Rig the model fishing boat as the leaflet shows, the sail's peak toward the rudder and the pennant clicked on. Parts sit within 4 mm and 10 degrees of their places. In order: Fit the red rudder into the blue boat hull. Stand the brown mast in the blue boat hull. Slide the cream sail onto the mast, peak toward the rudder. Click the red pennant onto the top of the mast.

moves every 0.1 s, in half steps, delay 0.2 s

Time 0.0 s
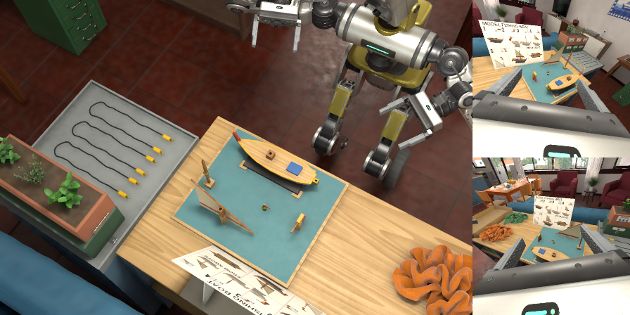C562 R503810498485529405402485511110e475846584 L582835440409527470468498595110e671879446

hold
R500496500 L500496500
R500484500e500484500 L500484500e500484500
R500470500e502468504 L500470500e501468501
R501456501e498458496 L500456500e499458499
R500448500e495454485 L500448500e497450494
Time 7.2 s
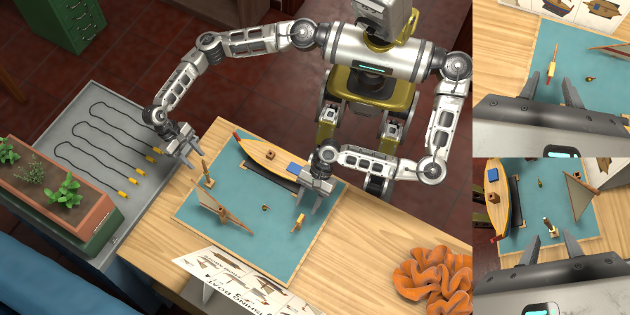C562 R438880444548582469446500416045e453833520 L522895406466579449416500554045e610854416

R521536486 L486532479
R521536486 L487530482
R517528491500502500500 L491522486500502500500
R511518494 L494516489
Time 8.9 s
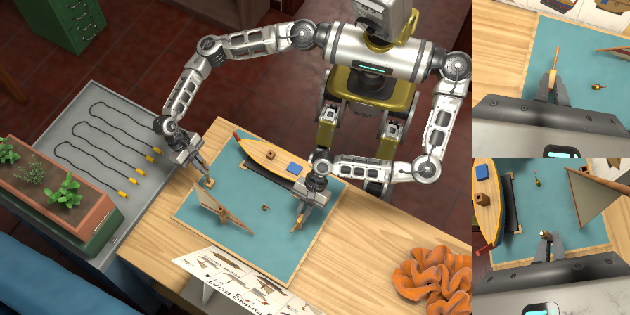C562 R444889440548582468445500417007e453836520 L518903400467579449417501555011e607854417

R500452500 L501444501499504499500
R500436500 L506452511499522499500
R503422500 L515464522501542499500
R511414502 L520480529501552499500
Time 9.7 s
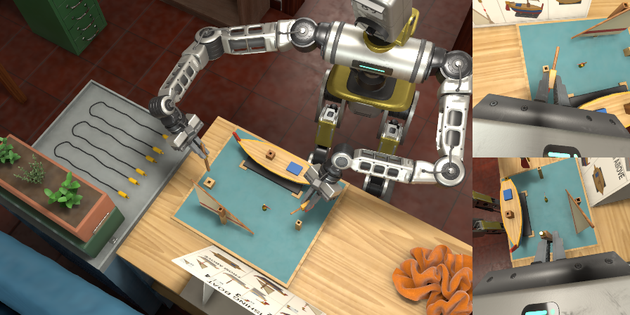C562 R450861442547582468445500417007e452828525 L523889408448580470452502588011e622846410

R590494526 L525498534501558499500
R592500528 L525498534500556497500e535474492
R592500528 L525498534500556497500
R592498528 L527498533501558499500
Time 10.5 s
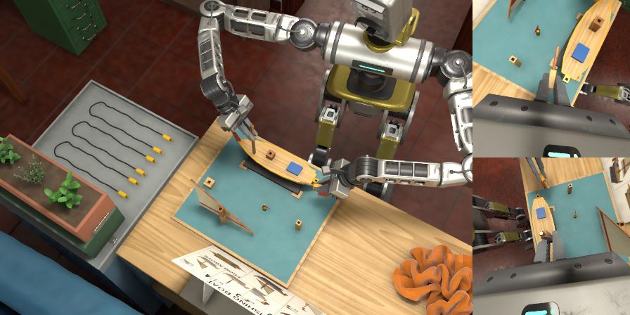C562 R489858454548582468445500417007e456819543 L535888423446582520536501593011e636839407

R530526509 L495510544501524499500
R511528502 L490518532
R501522501 L494522516500504500500
R500514500 L497516503
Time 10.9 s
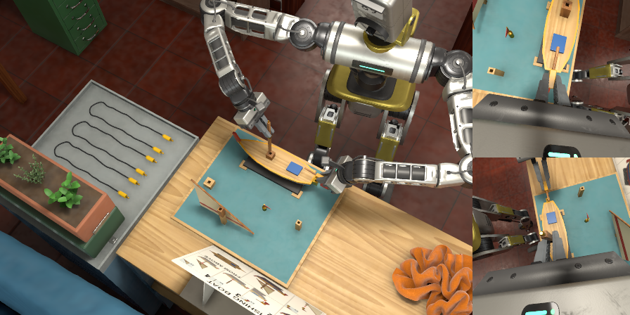C562 R497863456548582468445500417007e456818544 L535891431452582531554500584011e633840408

R500508500 L500510500
R500504500 L500506500
hold
hold
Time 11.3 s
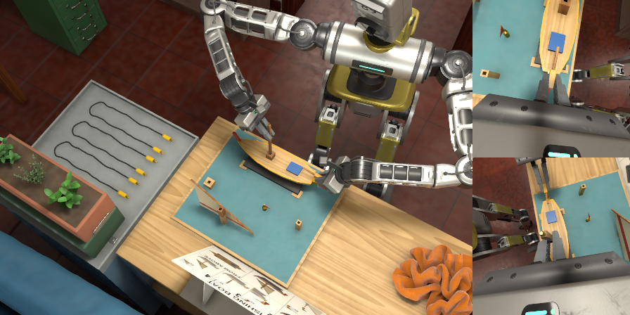C562 R498865456548582468445500417007e456818544 L535893432452582531555500583011e633842408

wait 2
L499502501
L499506501499498499500
L500510500
L500510500
L500510500
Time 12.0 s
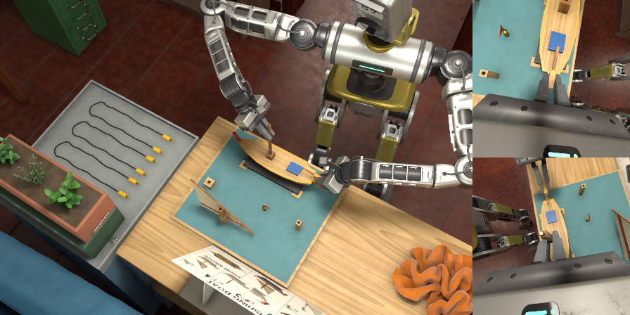C562 R498865456548582468445500417007e456818544 L534894432453583531554500584011e632842408

L500510500
L500510500
L500510500
L499510499
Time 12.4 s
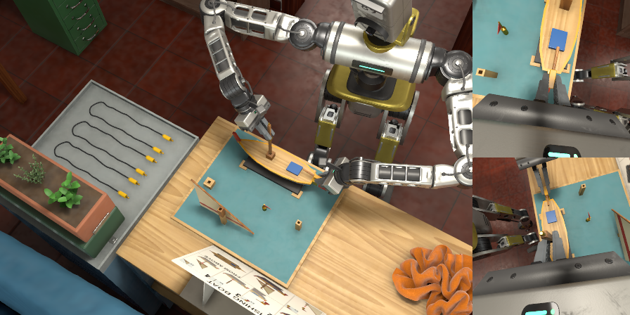C562 R498865456548582468445500417007e456818544 L534897432452583531554500584011e632843408

L500510500
L500510500
L500508500
L500506500
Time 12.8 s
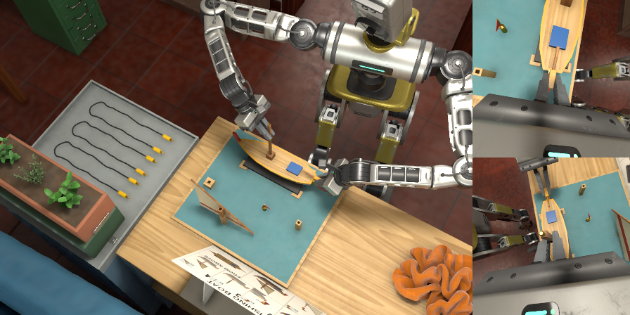C562 R498865456548582468445500417007e456818544 L534899432453583531554500584011e632845409

hold
hold
L500500500
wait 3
R500502500 L500500500500500500529
R500506503
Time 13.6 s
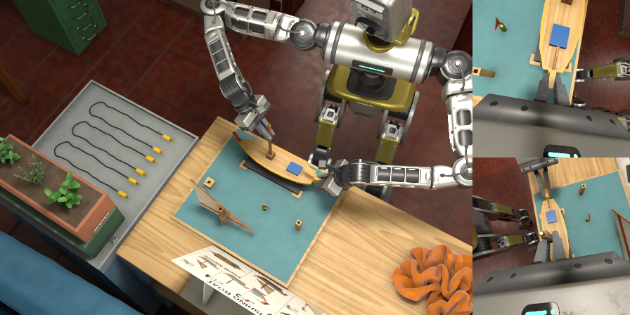C562 R498865456548582468445500417007e456818544 L534899432452583530554500584011e632845409

R500510503
R500510500
R500510500
R500510500
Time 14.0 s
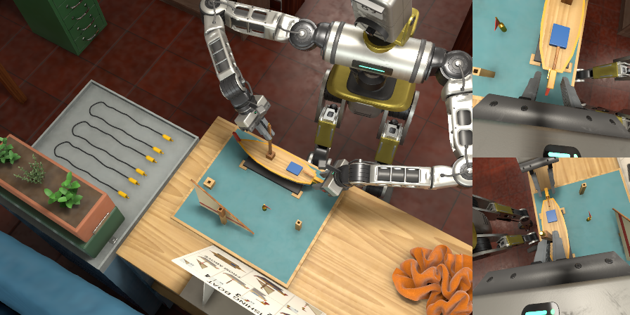C562 R498866456548582468445500417007e457817544 L534899432452583530554500584040e632845409

R500510500
R500510500
R500510500
R500510500
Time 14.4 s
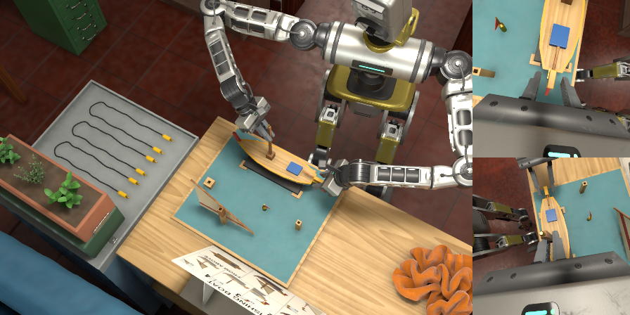C562 R498869456548582468445500417007e456818544 L534899432452583530554500584040e632845409

R500510500
R500510500
R500510500
R500510500
